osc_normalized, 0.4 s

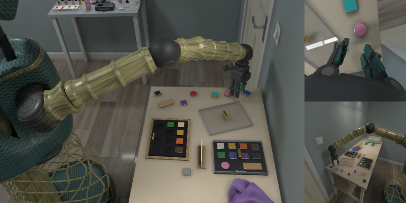R 980 -311 59, -2 0 -100, 94 35 -2, 45. Base. Camera 132 -1164 1136, 29 66 -69, 88 -47 -9

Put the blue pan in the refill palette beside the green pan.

[0.357, -0.017, -0.070, 0.000, -0.002, -0.176, 0.21, 0.000, 0.000, 0.000]
